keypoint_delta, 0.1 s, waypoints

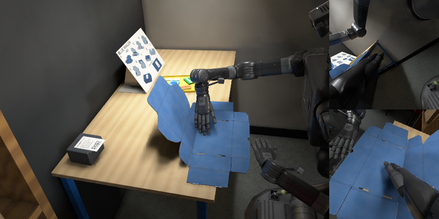R 166 816 1081, 38 89 24, -32 37 -87, 30, tips 56 104 74, 26 143 97, 5 155 100, -17 146 97, -40 123 85. L 375 936 875, 6 91 42, -12 42 -90, 29, tips 55 -104 75, 27 -143 97, 5 -153 102, -18 -145 98, -40 -123 85. Base. Camera 1649, -5 57 82, 100 9 0

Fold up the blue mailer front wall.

R499515496505494499515489526t501499500i501500500m488487511r502497503l499500499 L497502500502498504501502496t500500500i500500500m500500500l499499500 B500500499
